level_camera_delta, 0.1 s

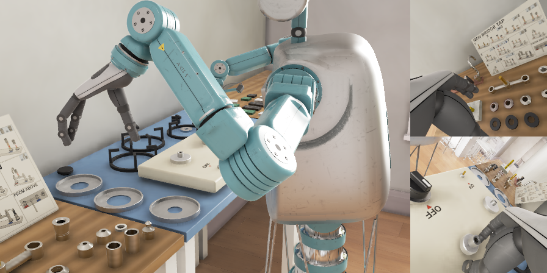R 2 551 1627, -3 100 0, -45 -1 -89, 21, tips 15 23 124, 14 75 126, 6 43 74. L -189 287 843, 0 100 0, 100 0 0, 96, tips 15 12 123, 21 -106 124, 4 -106 125. Base. Camera 628, -1 33 95, 100 2 0

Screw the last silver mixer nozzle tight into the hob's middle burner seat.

R502498506501501501486t500500500i503491499m500500500 L503499498500500500500 B499501500
